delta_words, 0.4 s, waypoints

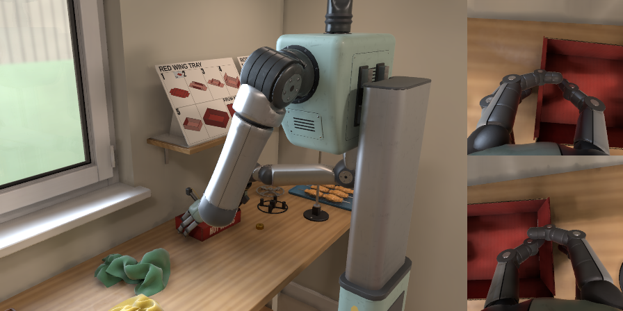R -34 714 1519, -45 80 39, 66 0 75, 9, tips 0 -9 142, 23 -14 125, 0 17 146, -23 29 147. L -159 721 1372, -47 79 39, 65 1 76, 59, tips 0 31 145, 23 14 123, 0 -46 147, -23 -31 147. Base. Camera 757, 0 31 95, 100 0 0

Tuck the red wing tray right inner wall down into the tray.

R down 3 open 14t500485504i500500500m500502501r500500500 L left 1 down 7 near 3 tipnear 1t500500500i500501504m500500500r500500500 B500500500
